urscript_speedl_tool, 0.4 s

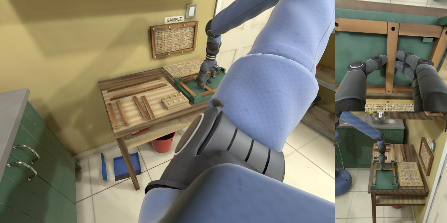R 250 540 868, -3 100 -1, -89 -3 -45, 19, tips 0 -21 176, 15 20 178, -15 20 178. Base. Head -63 42. Camera 583, 0 67 74, 100 0 0

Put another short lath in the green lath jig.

speedl(in_tool([0.000, -0.001, 0.000, 0.00, 0.00, 0.00]), a=5)
rq_move(220)
set_thumb([0.000, -0.041, 0.013])
set_index([0.000, 0.031, 0.010])
set_middle([0.000, 0.030, 0.010])
set_base([0.000, 0.000, 0.000])
set_head([0.00, 0.00])
